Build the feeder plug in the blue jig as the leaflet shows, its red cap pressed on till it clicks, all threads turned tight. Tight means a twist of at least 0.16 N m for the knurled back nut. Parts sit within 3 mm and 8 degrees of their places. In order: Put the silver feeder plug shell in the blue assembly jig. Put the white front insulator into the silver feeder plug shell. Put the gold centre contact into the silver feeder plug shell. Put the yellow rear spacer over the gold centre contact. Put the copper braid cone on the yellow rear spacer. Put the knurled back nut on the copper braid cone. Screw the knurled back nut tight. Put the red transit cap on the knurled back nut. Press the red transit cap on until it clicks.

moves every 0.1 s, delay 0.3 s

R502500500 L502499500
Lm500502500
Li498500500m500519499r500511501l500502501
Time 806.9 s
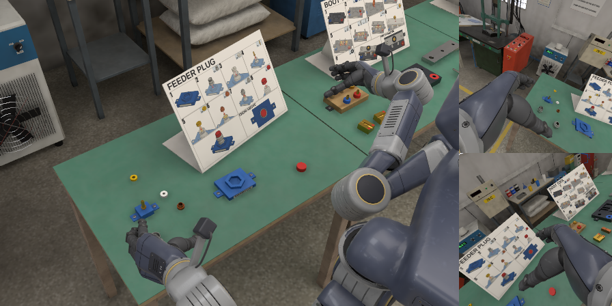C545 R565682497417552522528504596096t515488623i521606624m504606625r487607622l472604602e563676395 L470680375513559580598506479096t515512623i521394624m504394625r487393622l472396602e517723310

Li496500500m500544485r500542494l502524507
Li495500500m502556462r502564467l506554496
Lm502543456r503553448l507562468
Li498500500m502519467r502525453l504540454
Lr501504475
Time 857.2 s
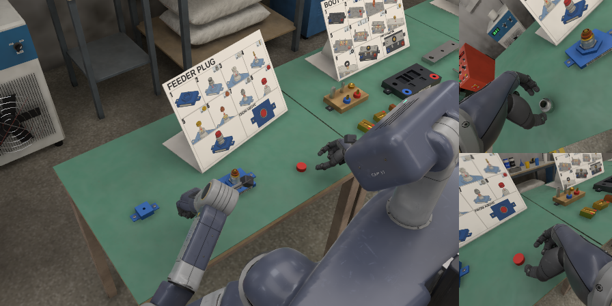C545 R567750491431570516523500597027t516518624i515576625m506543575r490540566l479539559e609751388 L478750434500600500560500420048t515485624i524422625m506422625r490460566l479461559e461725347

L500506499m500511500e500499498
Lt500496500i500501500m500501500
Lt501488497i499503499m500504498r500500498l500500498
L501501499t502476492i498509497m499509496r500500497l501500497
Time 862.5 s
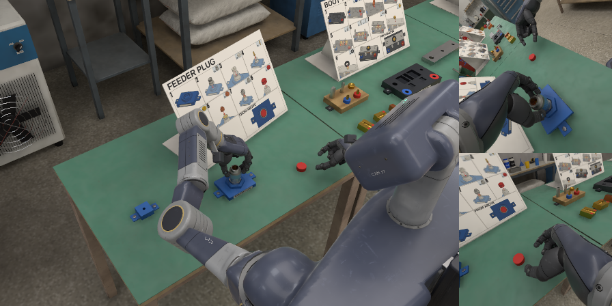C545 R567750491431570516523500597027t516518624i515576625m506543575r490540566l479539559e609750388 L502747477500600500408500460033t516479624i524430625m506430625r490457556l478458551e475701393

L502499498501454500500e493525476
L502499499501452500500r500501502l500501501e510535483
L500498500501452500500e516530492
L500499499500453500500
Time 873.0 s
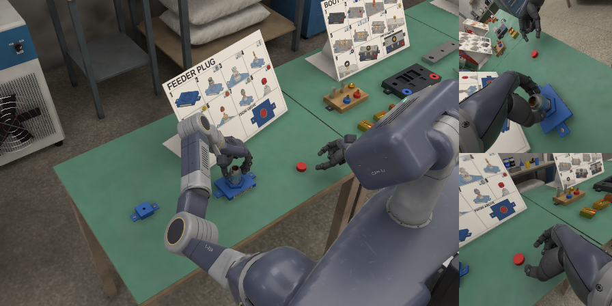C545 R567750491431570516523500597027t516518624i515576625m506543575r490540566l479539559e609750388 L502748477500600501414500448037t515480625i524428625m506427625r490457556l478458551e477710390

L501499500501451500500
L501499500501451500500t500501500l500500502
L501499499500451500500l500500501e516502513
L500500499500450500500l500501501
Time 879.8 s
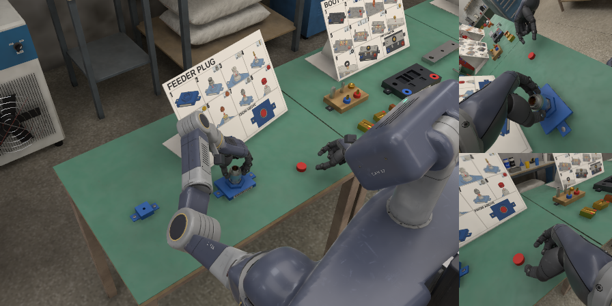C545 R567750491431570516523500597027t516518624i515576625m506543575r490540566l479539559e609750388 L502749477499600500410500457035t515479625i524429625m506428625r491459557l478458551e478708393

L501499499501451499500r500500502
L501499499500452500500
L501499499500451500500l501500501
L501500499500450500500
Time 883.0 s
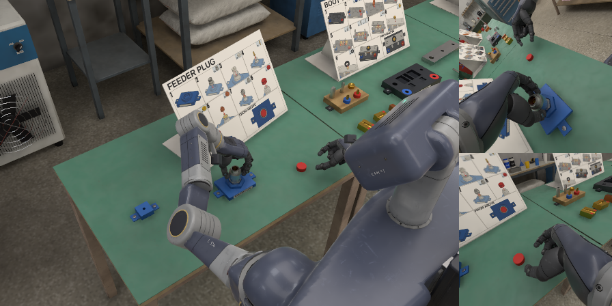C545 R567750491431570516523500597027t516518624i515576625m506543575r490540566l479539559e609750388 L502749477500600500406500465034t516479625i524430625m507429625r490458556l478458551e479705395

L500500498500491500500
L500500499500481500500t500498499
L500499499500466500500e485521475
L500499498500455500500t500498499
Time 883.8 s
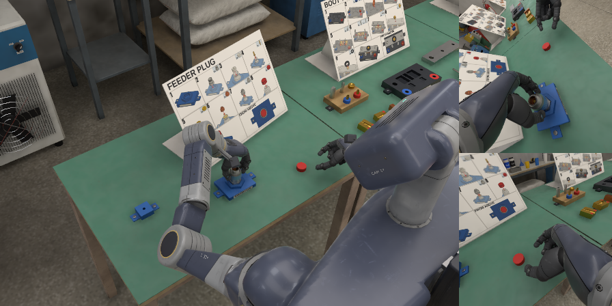C545 R567750491431570516523500597027t516518624i515576625m506543575r490540566l479539559e609750388 L502749477499600500434499425035t514479624i524429625m507428625r490458556l478458551e473714385

L501500499500451500500
L500500499500450501500
L500499499500449501500
L500499499499448500500e527487530
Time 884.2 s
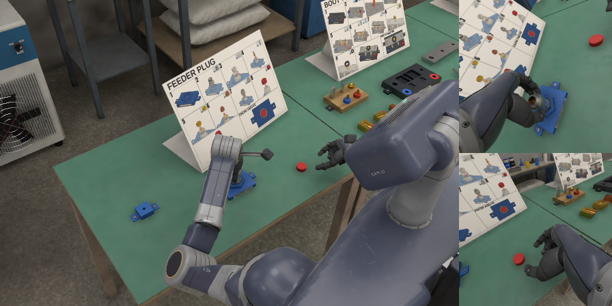C545 R567750491431570516523500597027t516518624i515576625m506543575r490540566l479539559e609750388 L502749477500600500502500400035t515478624i524429625m507428625r490458556l478458551e478723380

L500500499499448500500
L500499499499450501500t500497500i499499500m499500500r500502510l501503508
L501499499499461501500t501487498i499506499m499506499r500502509
L501499498500475501500t503471491i498514497m499513496r500500505l501501504
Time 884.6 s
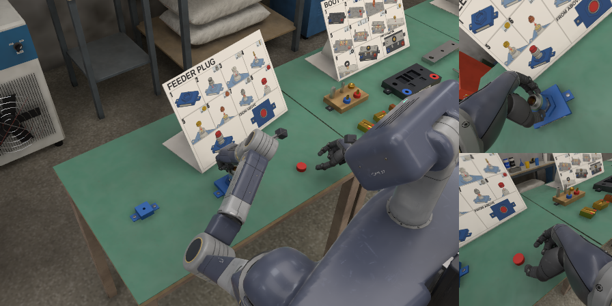C545 R567750491431570516523500597027t516518624i515576625m506543575r490540566l479539559e609751388 L502749477500600501571500429035t515478624i524429625m507428625r490458556l478458551e488722389

L500499498500494500500t505459483i498521494m499520492r500499498l500499498
L500500498499512500500t505461483l501500497
L499500498500530500500t505463484i497521493m500520492r500500497l501499498e476513483
L499500498500544500500t504466486i497519494m501518493r500500497l501499498
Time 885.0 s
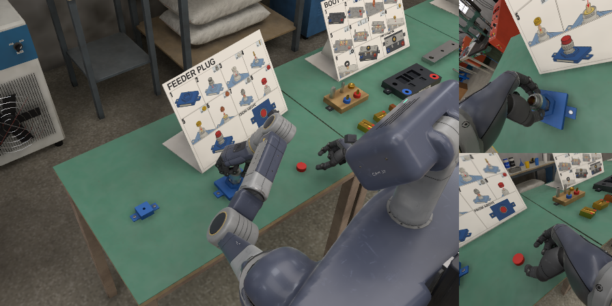C545 R567750492431570516523500597027t516518624i515576625m506543575r490540566l479539559e609751388 L502749477499600501598501480031t514475624i524430625m506429625r490460564l479461558e500715400

L499500498500550500500t503470489i497517495m501516494l500500498
L500500499500551500500t502475492i498514497m500512496r500499497l500500498e469512472
L500500499500552500500t501480494i499511497m500510497r500499497l500500498
L500500499500552500500t500484496i499509498m500508498
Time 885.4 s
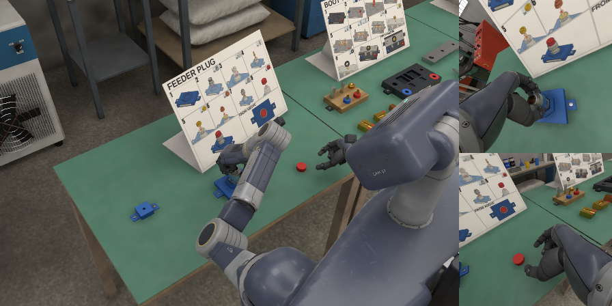C545 R567750491431570516523500597027t516518624i515576625m506543575r490540566l479539559e609750388 L502749477499600500582501443029t516474624i524431625m506430625r490459560l479460555e492720393

L500500499500551500500t500487497i499507499m500506499r500499498l500499499
L500500499500551499500t500487497l500499499
L500500499500550499500t500484496i499508498m500508498r500499499
L500500500500549499500t501482495i499510497m500509497l500499499
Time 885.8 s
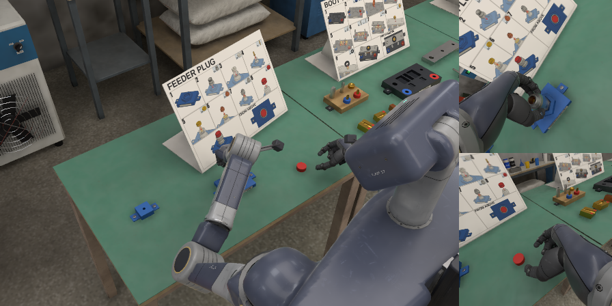C545 R567750491431570516523500597027t516518624i515576625m506543575r490540566l479539559e609750388 L502749476499600500519500402030t516475624i524431625m506430625r490458557l479460552e480724382

L500500500500550500500
L501500500500550500500t500483496i499508498m500507498
L501499499500540499500t500493499i499503500m500503500
L501499499500527499500t499500500i500499500m500499500l500501500
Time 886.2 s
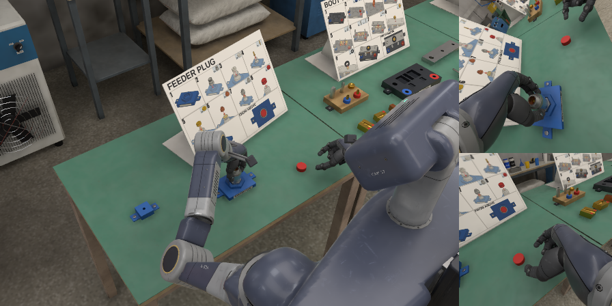C545 R567750491431570516523500597027t516518624i515576625m506543575r490540566l479539559e609750388 L502749477499600500446499416030t515476624i524431625m506430625r490458556l478459551e475718383

L501499499500509499500t500502500i500498500m500498500
L501500499500490500500i500498500m500497500
L501500499500471500500i500498500e487520478
L500500499500457500500i500499500m500499500
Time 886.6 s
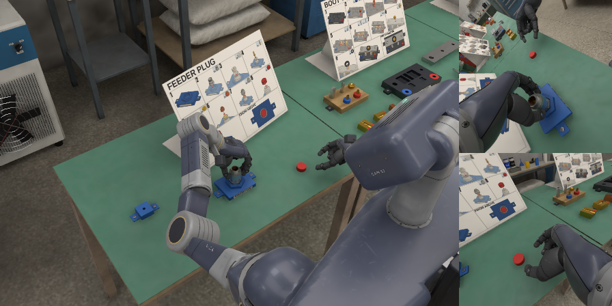C545 R567750491431570516523500597027t516518624i515576625m506543575r490540566l479539559e609750388 L502749477500600500408500460032t516477625i524430625m506430625r490457556l478458551e479707394

L501499498501452500500
L501498498501451500500
L501499499500452499500
L501500500500452499500r500501502l501500501
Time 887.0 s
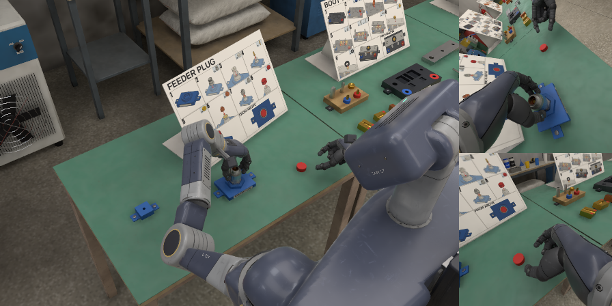C545 R567750491431570516523500597027t516518624i515576625m506543575r490540566l479539559e609750388 L502749477499600500430499429036t515479624i524428625m506427625r490457556l478459551e475714386

L501499500500451500500
L501499499500450501500
L501500499500449501500r500500502l500500502e523496522
L500500499500448500500
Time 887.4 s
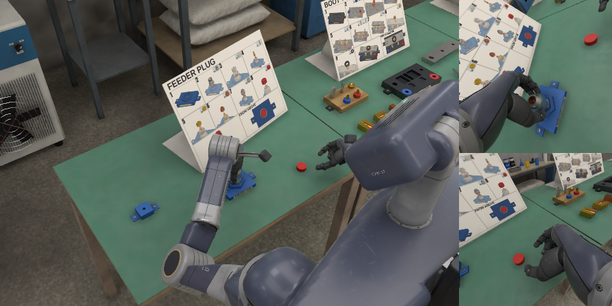C545 R567750491431570516523500597027t516518624i515576625m506543575r490540566l479539559e609750388 L502749477500600500496500400036t516479624i524428625m506427625r490458556l478459551e476722380

L500499499500449500500
L500499499499449501500t499499500i499500500r500501503l501501503
L500500499499457501500t500498500r500502507l501502506e531478528
L501499498499470500500t501481496i499508499m500509498r500501505l501501504
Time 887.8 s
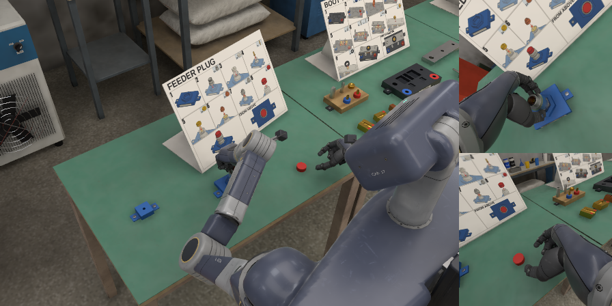C545 R567750491431570516523500597027t516518624i515576625m506543575r490540566l479539559e609751388 L502749477500600501566501425036t516479624i524428625m506427625r490458559l478459553e486722388

L500499498499488500500t503466488i498516496m500516494r499500500l501500500
L500500498500506500500t505459482i498521494m499520492r500500497
L499500498500525500500t504462483r500500497
L499499498499541500500t504463485i498521494m500520493r500500497l500500498
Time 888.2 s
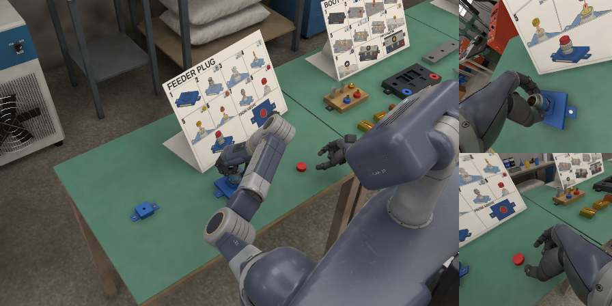C545 R567750492431570516523500597027t516518624i515576625m506543575r490540566l479539559e609750388 L502749477499600501598501478033t515476624i523429625m506428625r490460565l479461558e499714399

L499500499499549500500t502466486i498520494m501518493l500500498e466516472
L500500499500551500500t501470489i498517495m500516494r500500497l500500498
L500500499500551500500t501476492i498512497m500511496r500499497l500499498
L500500499500551500500t500483495i498509498m500508498l500499498e474504477
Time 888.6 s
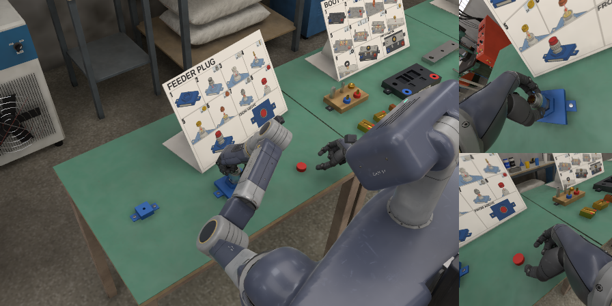C545 R567750491431570516523500597027t516518624i515576625m506543575r490540566l479539559e609750388 L502749477500600500585500448029t516474624i524430625m505430625r490460561l479460556e492719394

L500500499500551500500t500488497i498506499m500506499r500499498l500499498
L501500499500550499500t500490498i499505499m500504499r500499498
L500499499500549499500t500488498i499506499m500505499l500499499
L500499499500548499500t500482495i499508498m500508497r499499499
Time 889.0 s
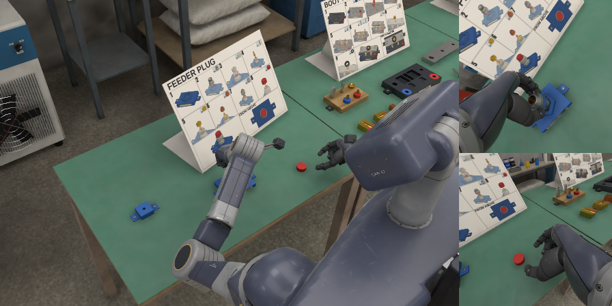C545 R567750491431570516523500597027t516518624i515576625m506543575r490540566l479539559e609750388 L502749477499600500525500403030t516475624i524430625m506430625r490459558l479460553e479723382

L500500499500549499500t501477493i499511497m500510496r499498499
L501500500500550500500
L501499500501545500500t500488497i499506499m500505499r500499500
L501499499501533499500t500499500i499500500m500500501r501501500
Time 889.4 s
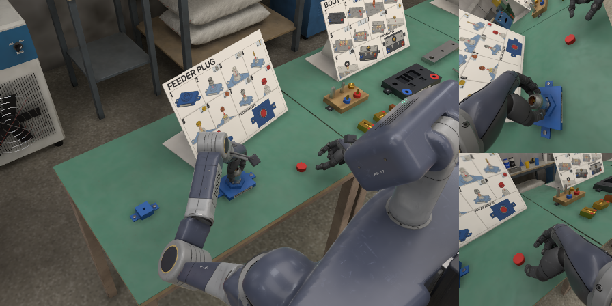C545 R567750491431570516523500597027t516518624i515576625m506543575r490540566l479539559e609751388 L502749476499600500452499412031t515476624i524430625m506430625r490458556l478459551e474718382

L501499499501519499500t500501500i500498500m500498500
L501499499500508500500t500502500i500497500m500497500r500501500
hold
Lt499500500i500499500m500499500
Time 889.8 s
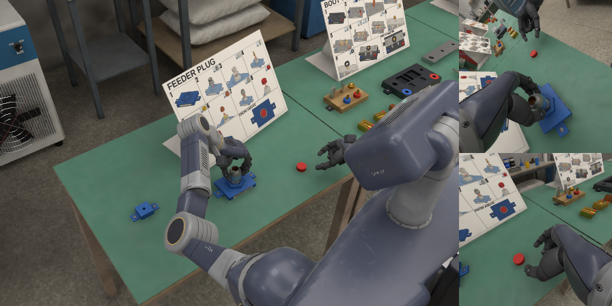C545 R567750491431570516523500597027t516518624i515576625m506543575r490540566l479539559e609751388 L502749477500600500409500458031t516477624i524430625m506430625r490457556l478458551e478707393

hold
L500499499500496500500t499499500
L500500499500489500500
L500500498500477501500
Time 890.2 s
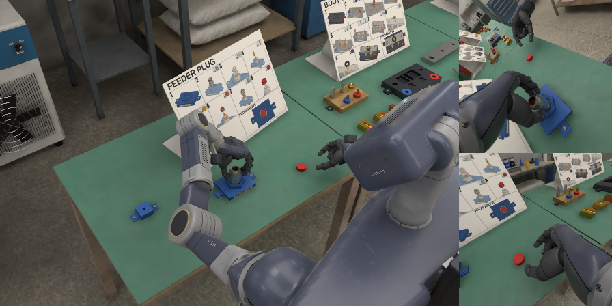C545 R567750491431570516523500597027t516518624i515576625m506543575r490540566l479539559e609751388 L502749477500600500407500465037t516480625i524428625m506427625r490458556l478458551e479705395

L500500498500462501500t500498499e484524472
L500499498501453500500
L501499499501451500500t500499500
L502499499501452499500
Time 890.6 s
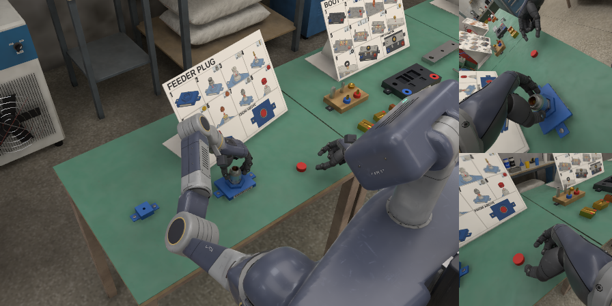C545 R567750491431570516523500597027t516518624i515576625m506543575r490540566l479539559e609751388 L502749477499600500415499448037t515480625i524428625m506427625r490458556l478458551e477710391

L501499499501452499500
L500500499500451500500
L501500500500450500500
L501499500500449500500t500501500r500500501l500501501e522497521
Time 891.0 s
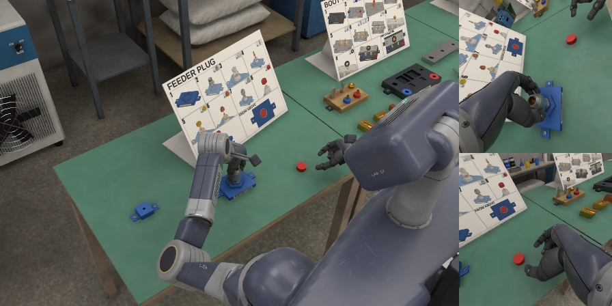C545 R567750491431570516523500597027t516518624i515576625m506543575r490540566l479539559e609750388 L502749477499600500470500404036t515479624i524428625m506428625r490458556l478458551e474720380

L500499499499449500500
L500500499499449501500
L500500499499449501500r500501502l501500501
L501499499499452501500t500495500i500504500m500504500r500502509l501502508e534479530
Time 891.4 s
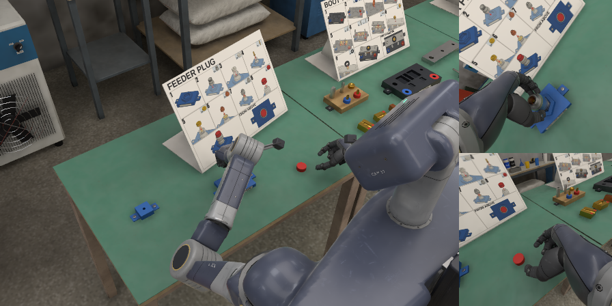C545 R567750491431570516523500597027t516518624i515576625m506543575r490540566l479539559e609750388 L502749477500600501544501410036t515479625i524428625m506428625r490458556l478459551e481722384

L501499498499464500500
L500499498500480500500t500497499i499500500m501500500
L500499498500500500500t502482495i499507498m500508497r500499500l500499500
L500500498499518500500t504467488i498514496m500515494r500500497l501500497
